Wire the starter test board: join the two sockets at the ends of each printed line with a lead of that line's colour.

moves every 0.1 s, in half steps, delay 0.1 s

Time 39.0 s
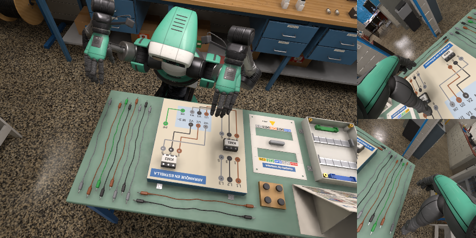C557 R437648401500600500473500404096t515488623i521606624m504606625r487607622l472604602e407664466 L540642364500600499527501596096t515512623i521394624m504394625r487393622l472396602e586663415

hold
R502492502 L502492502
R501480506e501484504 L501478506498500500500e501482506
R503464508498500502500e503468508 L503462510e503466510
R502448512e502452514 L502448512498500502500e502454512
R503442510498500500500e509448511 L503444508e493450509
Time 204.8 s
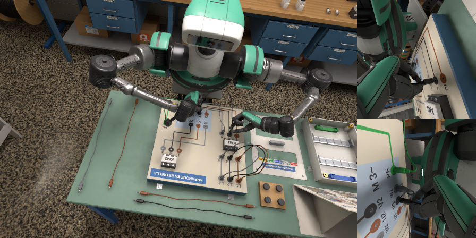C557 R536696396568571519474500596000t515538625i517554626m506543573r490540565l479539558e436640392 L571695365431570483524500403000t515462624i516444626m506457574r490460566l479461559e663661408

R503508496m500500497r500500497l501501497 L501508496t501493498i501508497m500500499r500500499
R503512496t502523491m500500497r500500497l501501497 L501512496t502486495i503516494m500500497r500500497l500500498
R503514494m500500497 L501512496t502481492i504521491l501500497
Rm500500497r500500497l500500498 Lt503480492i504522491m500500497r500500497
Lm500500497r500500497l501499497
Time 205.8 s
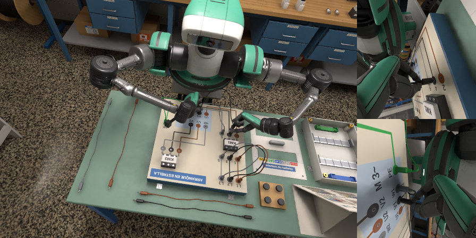C557 R536697396569570519474499596000t512539624i517553626m506544564r490541557l478541552e437641391 L570697365431570483524500403000t514457623i517448625m506457567r490459559l479461553e663661407

R503514496m500501499r500501499l500501499 L503512494
R503520496 L503518492
R503526494 L503524492m500499498r500499499l500499499
R503528492t505519493i503480492r499501499 L503530490
R505524493
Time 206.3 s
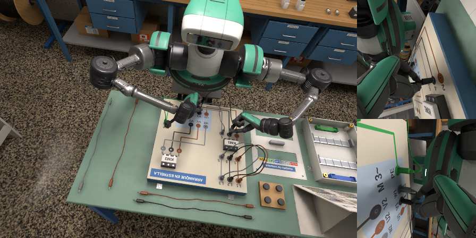C557 R535699396569570519474500596000t511538624i517552626m506545563r490542556l478542551e437642391 L570697365431570483524500403000t513457623i517448625m506456564r490458557l478459551e663661407

Rt506520492i504479491r500501500l500500501 L505526491m500499499r499499499l500499499
Rt506522492i504478490
Rt507523491i505477490
hold
hold
R504504499l500500499 L506506497
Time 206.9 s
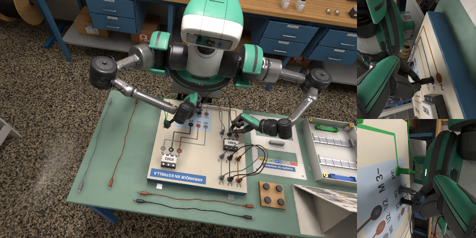C557 R535699396569570519474499596000t510538624i516552626m506545563r490543556l478542552e437642391 L570698364431570483524500403000t513457623i517448625m506455563r490457556l478458551e663661407

R500484502t506519493i503482492m500500501r500500501l501500500 L510488501t504487495i503515494m500501501r500500501l500501501
R490466501t505506497i501496497m500499505r500498504l501498503 L522466505t503499499i501502498m500501505r500501504l501501503
R476446497498500500500t503493500i498513501m500500506r500498508l500499505 L537442507498502502500t501511501i498491500m500501508r500502508l500501505
R461418493t503488501i497517501m500498508r500499504l501498507 L550408505487508506500t501514502i496490500m500499507r500501505l501502505
R451392487m500500506r500500502e467466550 L544390500478516513500t500513501i496490500m500500506l500501503
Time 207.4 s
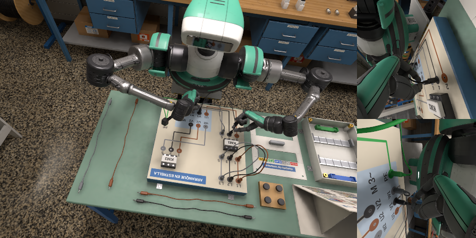C557 R530688395568571518474500597001t515535624i516558625m506544570r490541563l478540556e432639396 L576688365430569482522498403002t515465624i516440625m506456570r490459562l478460555e664660411

R450374483496498499500m500499504r500500502e478460547 L514396486469526522500t500506500i498495500m500500502r500500502
R457370478492496501500t500498500i499502500m500500502l500500502e491458537 L486412472462532527500t500502500i500499500m500500502l500500502
R460374470479490503500m500500501l500500501e503456527 L468424467458536531500m500501501r500500502
R459384458469486506500r500500502e512456518 L462428471455536532500r500500502
R446412438460482509500r500499501e515462512 L459430478455536534500t500499500m500501501l501500501
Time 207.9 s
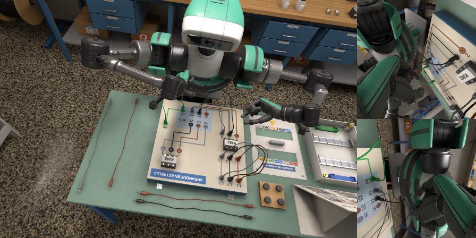C557 R518657388566574512469513594008t515530624i515564625m506543574r490541565l479539560e430628406 L572664360412544486499468405011t515471624i515436625m507456574r490459565l478461558e662658404

R432444416456480512500r500499501e516474502 L456432484457536535500l501500501
R421476399451478516500e510486499 L451432485459536535500r500501501
R418500392449478519500e506494497 L449434489459534537500
R418520390448478525500e502498498 L448436495461534537500l500500501
R420528392448478529500e503488508 L449436501461536537500
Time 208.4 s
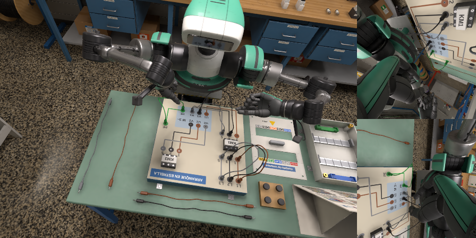C557 R499651363554583490448542575009t515530624i515564625m506543574r490540566l479539560e432625406 L559645358401513506487434426010t515471624i515436625m507457574r490460566l479461559e656656390

R419534396447476533500e500488512 L447436507460536539500
R419538398447476537500e495498509 L442440510460536541500
R419544398450478542500e489508505 L438442514462538541500
R416552402452480544500e487514504 L433446517464538542500
R415560408455480547500e485520504 L428452523466536542500e447494446
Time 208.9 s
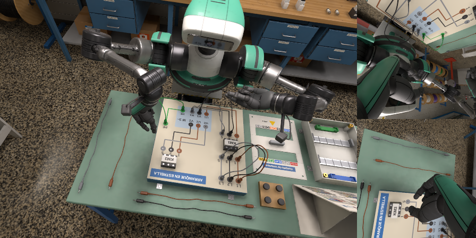C557 R477661337531587462422546542009t515530624i515564625m506543574r490540566l479539560e430625408 L545629362409486539495411456010t515471624i515436625m507457574r490460566l478461560e645654376

R417568414459482549500e483522504 L423460530466536540500
R417580424461484549500 L412466541468536542500
R419596439465486548500 L399480549468536542500
R425610456470488544500 L388498556471534538500
R435618471474490541500 L383516563471532536500e408508451
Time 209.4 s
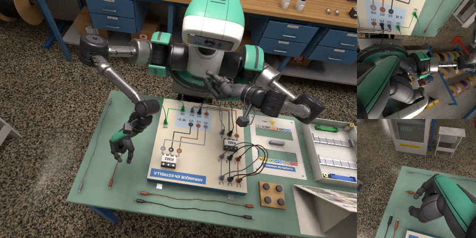C557 R455682319504579439404519519009t515530624i515564625m506543574r490540566l479539560e425633409 L522621375435473571519404480010t515471624i515436625m507457574r490460566l478461560e626654362

R450614483479492536500 L384530571471528533500
R465600491484494528500 L387538578470524530500
R478582495490496517500 L392546580470520528500
R488568498495498509500 L394552581468518528500
R494550499 L398558581466518530500
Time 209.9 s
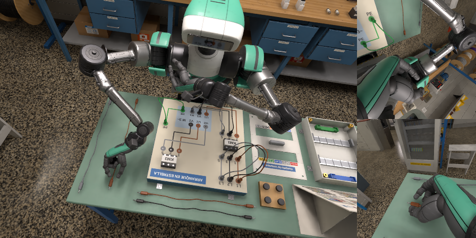C557 R446705316491571430401501513009t515530624i515564625m506543574r490540566l479539560e424642405 L495631395461480590542409498010t515471624i515436625m507457574r490460566l478461560e601657354

R498536500 L405564580461518533500e414506495
R498518502 L411576575457518537500e421508500
R500506502 L418584568450518540500
L428594557448520543500
L500500500500500500500
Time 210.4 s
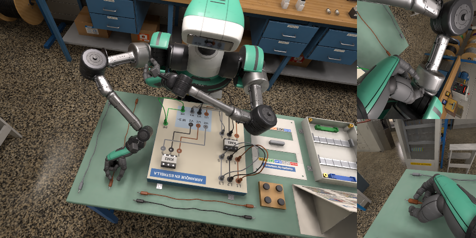C557 R446710316491571430401500513009t515530624i515564625m506543574r490540566l479539560e424644404 L474651414481507598572433518010t515471624i515436625m507457574r490460566l478461560e580661355

hold
hold
hold
hold
L498500500
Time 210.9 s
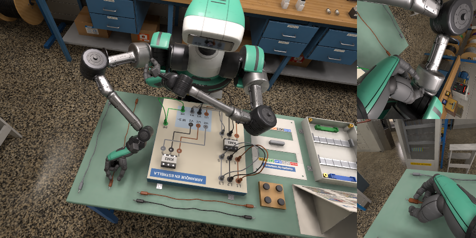C557 R446710316491571430401500513009t515530624i515564625m506543574r490540566l479539560e424644404 L477646411478500598566426515009t515470624i515436625m507457574r490460566l478461560e583660354

Le510474499
Le522446501
Le526424505
Le523420511
L500500498e520424515
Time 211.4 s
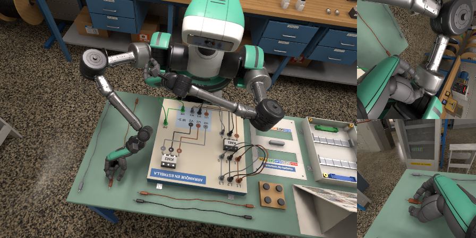C557 R446710316491571430401500513009t515530624i515564625m506543574r490540566l479539560e424644404 L477646411478500598566426514009t515470624i515436625m507457574r490460566l478461560e587647355

Le516426518
L500500498e513426524
Le506428527
L500498500500498500500e504438527
L500498500e504460519
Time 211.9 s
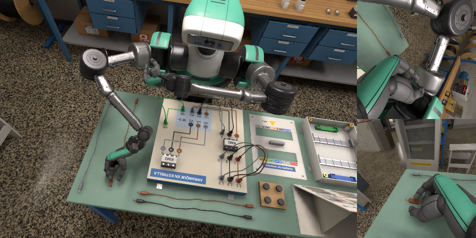C557 R446710316491571430401500513009t515530624i515564625m506543574r490540566l479539560e424644404 L477646411478500598566426515009t515470624i515436625m507457574r490460566l478461560e590629361

Le501484508
hold
hold
hold
L498524502493504505500
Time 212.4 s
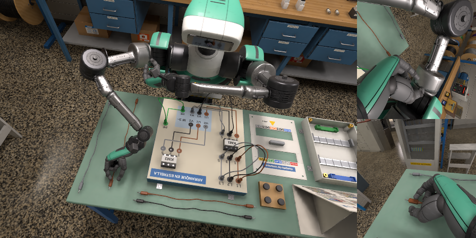C557 R446710315491571430401500513009t515530624i515564625m506543574r490540566l479539560e424644404 L477646411478500597565426515009t515470624i515436625m507457574r490460566l478461560e590627362

L494552499484510512500
L488578498475518523500e476540483
L484588498466522530500e470542484
L482592502459526533500e464544485
L479588505457528535500e463544489
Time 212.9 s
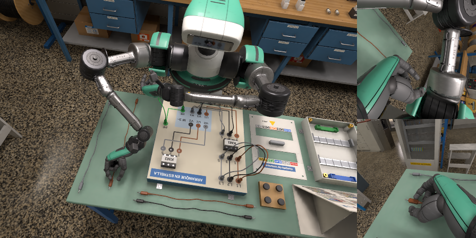C557 R446710315491571430401500513009t515530624i515564625m506543574r490540566l479539560e424644404 L475663411489516598579442518009t515470624i515436625m507457574r490460566l478461560e585634359

L475584507457526535500e459542492
L473578508457526537500
L468578510457526537500e460558495
L466580514457528535500e458576496
L462582515459526533500e458588500
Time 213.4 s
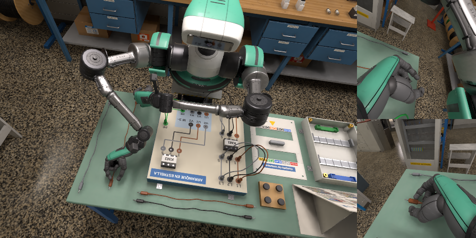C557 R446710316491571430401500513009t515530624i515564625m506543574r490540566l479539560e424644404 L467688412502553585597480510009t515470624i515436625m507457574r490460566l478461560e573651357

L462584515464524531500e463592505
L470578512473518525500e471586508
L481564510482510516500e485574510
L489550505489504509500e492562511
L496538503e497550510
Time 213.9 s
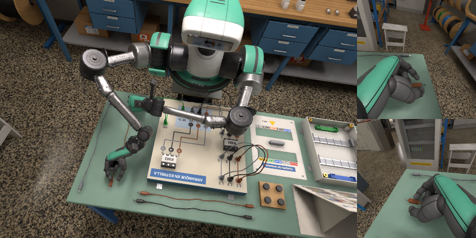C557 R446710316491571430401500513009t515530624i515564625m506543574r490540566l479539560e424644404 L460707414501570571600500498009t515470624i515436625m507457574r490460566l478461560e566672359

L500522502
hold
L500500498
hold
R498500500 L498500502
R487508494e494516503 L489508507e489520509
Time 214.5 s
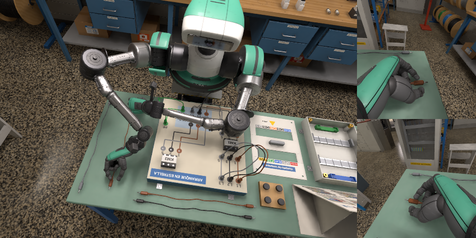C557 R446710316491571430401500513009t515530624i515564625m506543574r490540566l479539560e424644404 L460710414501571570600500499009t515470624i515436625m507457574r490460566l478461560e566675360

R477516491e489528507 L479516509502500500500e482534516
R477522493e491526505 L481520510e482532516
R487520494 L487522504
R496520497 L496520503
R500516498498500502500 L500516502
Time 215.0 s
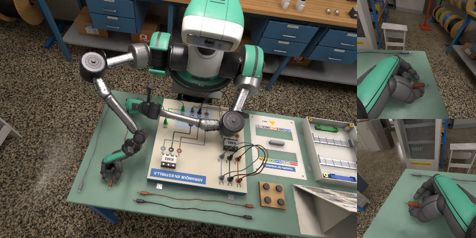C557 R441714314491571430401500513009t515530624i515564625m506543574r490540566l479539560e423649404 L456714416501570571600500499009t515470624i515436625m507457574r490460566l478461560e563681363

hold
L500502500
hold
hold
Rt499502500i500499500 Lt500498500i500503500
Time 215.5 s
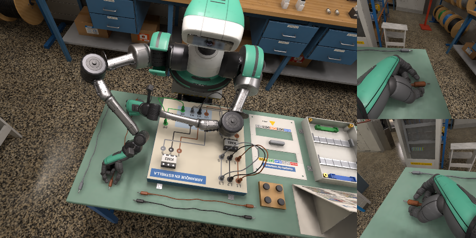C557 R441716314490570430401500513009t516530624i515564625m506543574r490540566l479539560e423649404 L456716416501570571600500499009t515470624i515436625m507457574r490460566l478461560e563682363

Rt499504500i500496500 L500500500t500496500i500505500
L500502500t500496500i500505500
Rt499504500i500496500 Lt500496500i501505500
Rt500504500i501496500 Lt500496500i501505500
Rt500504500i501496500 Lt500496500i501506500
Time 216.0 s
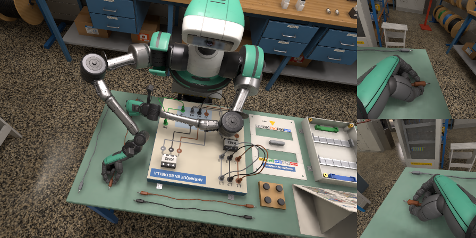C557 R442716314490570430401500513003t515533624i516560625m506543574r490540566l479539560e423649404 L456716416501570571600500499003t516467624i516441626m507457574r490460566l478461560e563682363

Rt499500500i500499500 Lt499497499i500504499
Rt500505498i501495498m500500499l500500499 Lt500492497i501509496m500500498r500499498l501500498
Rt500510496i501490496m500500497r500500497l500500497 Lt501487495i502513494m500500497r500500497
Rt501512496i502489496l501500497 Lt501486495m500500497l501500497
Rt500507498i500494498m500500497r500500497 Lt500487496i502511496m500500497r500500497
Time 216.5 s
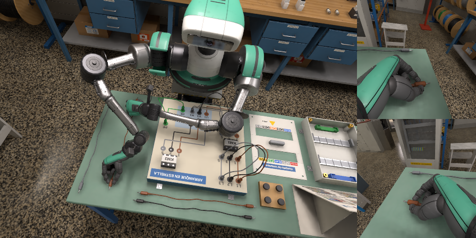C557 R441716314490570430401500513000t516535624i516557625m506543572r490540564l479539558e423649404 L456716416501570571600500499001t516466624i516444625m507456572r490460564l479461558e563682363

Rt500505499i500496499m500500497r500500497l501501498 Lt499492498i501507498m500500497r500500497l501500498
Rm500500497l500500498 Lt500494499i501505499m500500497r500500497l500500498
Rm500500497r500500497l500500498 Lm500500497r500500497l500500498
Ri501495498m500500497r499501498l500500498 Li501506498m500500497l500500498
Lm500500497r500499498l500499498
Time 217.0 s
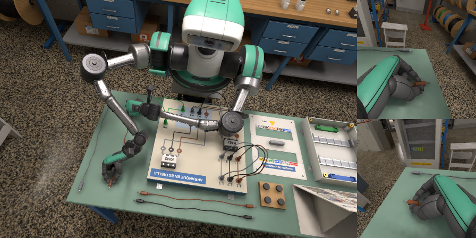C557 R441716314490570430401500513001t515535624i516558625m506544568r490540560l479539554e423649404 L456716416501570571600500499001t516465624i516443626m507456567r490460560l479460554e563682363

hold
Rm500501498r500501499l500501499
hold
Lt499494498r500498499
hold
Lt499495499i500505499r500499500
Lt500498500i500502500r500501500
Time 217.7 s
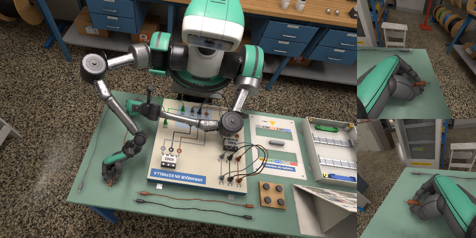C557 R441716314490570430401500513001t515535624i516558625m507545565r490541559l479541553e423649404 L456716416501570571600500499001t516465624i516443625m507456565r490458558l478459553e563682363

Lt500501500i500499500
Lt500501500i500498500r500501500
Lt500502500i500498500
Lt500503500i500497500
Lt500505500i499494500m500500502r500500502l500500501
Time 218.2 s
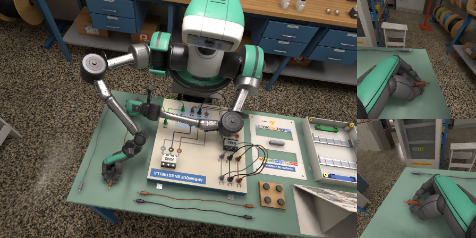C557 R441716314490570430401500513001t515535624i516558625m507545565r490541559l479541553e423649404 L456716416501570571600500499004t516468625i516441626m507456565r490459558l478459553e563682363

Lt499505500i499493500m500502503r500502503l500501504
Li499493500m500502504r500502503
Lt499503500i499494500m500502504r500501503l501501504
Lt499502499i499496500m500500502
Lt498501499m500500502r500500502l500500502
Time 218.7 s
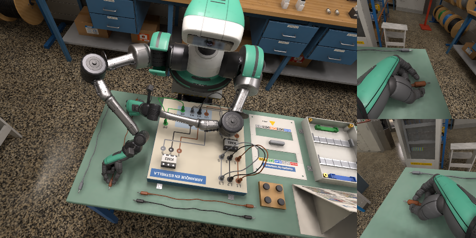C557 R441716314490570430401500513001t515535624i516558625m507545565r490541559l479541553e423649404 L456716416501570571600500499011t516473624i515434625m507459570r490461563l479461558e563682363

Lt499497499i500499500m499498504r500499503l500500502
Lt500491499i500506499m499498502r500499501l500500501
Lt501485497i501511497m500499499r500499498l501500497
L502496500t501486497i502513497m500500497l501500497
L506478499t500493498i501506498m500500497r500500497
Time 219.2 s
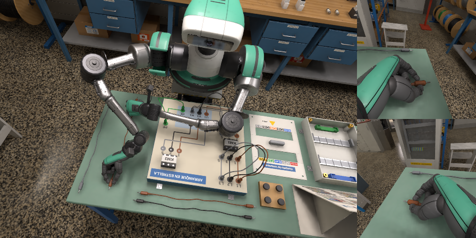C557 R441716314490570430401500513001t515535624i516558625m507545565r490541559l479541553e423649404 L457716416501570571600500499000t516463623i516440624m506457571r490460563l479461557e563682363

L515454496500502500500t500499500i500501500m500500497r500500497l501500498
L525432491t500501501i500499501m500500497l500500498
L538414489500504500500i500499501r500499498
L549402484500506500500m500499499l500499499
L557396481500508498500t500498500i500502500r499499500e541442477
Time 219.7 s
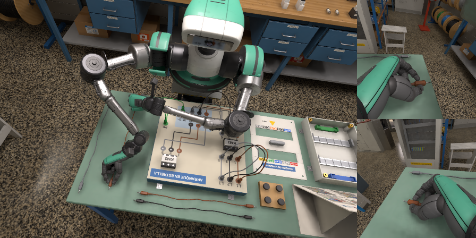C557 R441716314490570430401500513001t515535624i516558625m507545565r490541559l479541553e423649404 L464698413502571571600500497002t515465624i516439625m506457567r491459560l479460555e569674359

L563390480505502493500t500502500i500501500m500499501l500499500e547436478
L567386481514494484500t500506501i499497501m500500504r500501504l500501503e551440483
L569388481524486475500l500501503e554450487
L546426486519490478500i499497500
L519470494510496489500m500500502r500500502l500500502
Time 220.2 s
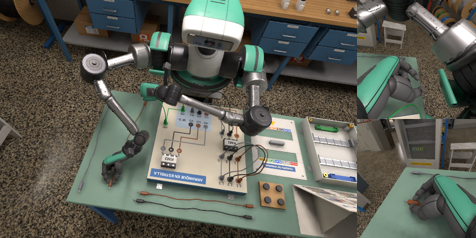C557 R442716314490570430401500513001t515535624i516558625m507545565r490541559l479541553e423649404 L480672409507562578599487501008t515470625i515436626m506456571r490460563l479461557e581660354

Lm500500502r500500502
Rt501505498 Lm500500502l500500502
L500496498501496496500t500502500i500499500m500500502r500500502
L501484492506486487500i500499500
L502470484511476479500
